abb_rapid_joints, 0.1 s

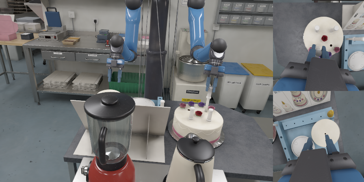R joints 19 4 123 2 -106 -5, 475 -342 210, 35 -8 -93, -22 -98 0, 46. L joints -3 31 88 7 -98 -16, 670 153 242, 34 -15 -93, -38 -93 1, 22. Torso joints 804. Base. Camera 1598 -309 696, -89 8 -44, 7 100 3
T_ROB_R: MoveAbsJ [19.0,3.5,123.4,2.4,-105.9,-5.3], vmax, fine, tool0;
T_ROB_R: g_MoveTo 46.0;
T_ROB_L: MoveAbsJ [-3.3,31.2,88.1,7.3,-98.4,-16.3], vmax, fine, tool0;
T_ROB_L: g_MoveTo 21.6;
Set_torso [803.6];
Set_base [0.0,0.0,0.0];

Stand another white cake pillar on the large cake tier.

T_ROB_L: MoveAbsJ [-3.3,29.7,85.8,7.2,-94.6,-16.7], vmax, fine, tool0;
T_ROB_L: g_MoveTo 9.6;
Set_base [0.0,0.1,0.0];
